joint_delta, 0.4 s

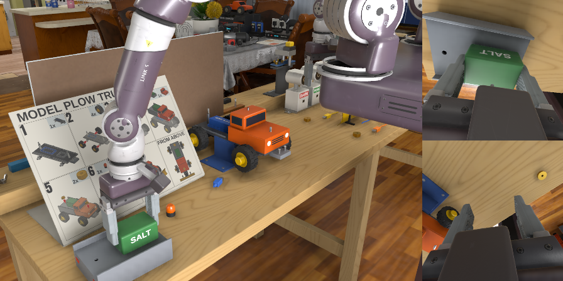R joints 8 25 29 112 2 14 21, 375 -228 1000, 1 0 -100, -50 -87 -1, 67. L joints 56 51 38 68 1 22 -60, 300 537 871, 1 1 -100, -6 -100 -1, 79. Torso joints 844. Base. Camera -259 852 1329, 66 -63 -40, -69 -72 -2

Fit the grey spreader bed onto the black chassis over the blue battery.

R501500500500501499498500 L499422502552489522481490 B500500500
